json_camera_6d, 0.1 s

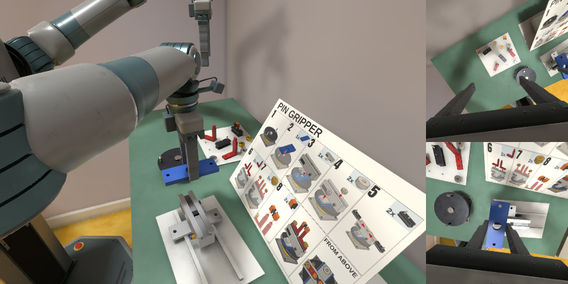R -57 66 572, 3 84 54, 36 49 -79, 49. L -24 -288 770, 3 84 55, -2 55 -84, 128. Base. Camera 519, -3 -84 -55
{"right": {"position": [-0.057, 0.066, 0.572], "rotation": [0.931, -0.222, 0.290, 0.364, 0.495, -0.789], "gripper": 0.049}, "left": {"position": [-0.024, -0.288, 0.770], "rotation": [0.999, -0.013, -0.035, -0.022, 0.547, -0.837], "gripper": 0.128}, "base": [0.000, 0.000, 0.000]}

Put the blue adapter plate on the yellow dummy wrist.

{"right": {"position": [-0.083, 0.027, 0.631], "rotation": [0.940, -0.213, 0.267, 0.340, 0.506, -0.793], "gripper": 0.039}, "left": {"position": [-0.024, -0.288, 0.770], "rotation": [0.999, -0.013, -0.035, -0.022, 0.547, -0.837], "gripper": 0.128}, "base": [0.000, 0.000, 0.000]}
